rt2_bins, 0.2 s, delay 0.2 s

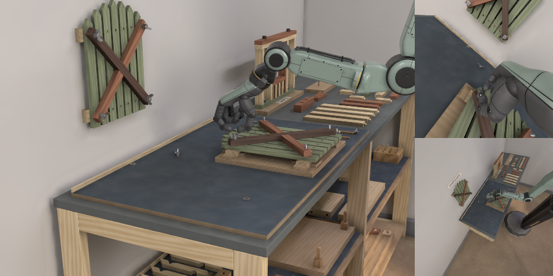R 620 133 94, 0 -1 -100, 100 2 0, 5, tips 22 39 129, 24 74 130, 8 52 89, -13 48 79. Base. Camera -33 1626 580, 43 -86 -29, -90 -44 -2

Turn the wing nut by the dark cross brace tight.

0 129 128 128 127 128 174 245 128 128 128 128 128 128 128 128 128 128 128 128 128 128 128
